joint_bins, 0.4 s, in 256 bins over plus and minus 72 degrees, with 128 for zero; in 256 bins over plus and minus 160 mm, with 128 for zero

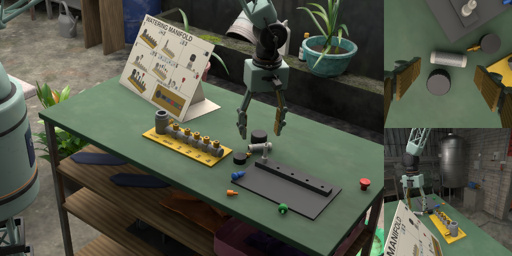R joints 4 56 95 2 29 90, 858 -49 77, 0 2 -100, -100 9 0, 103. Torso joints 255. Base. Camera 218 -1399 976, 25 82 -52, 96 -29 1

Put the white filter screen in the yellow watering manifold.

128 128 128 127 128 128 150 128 128 128 128
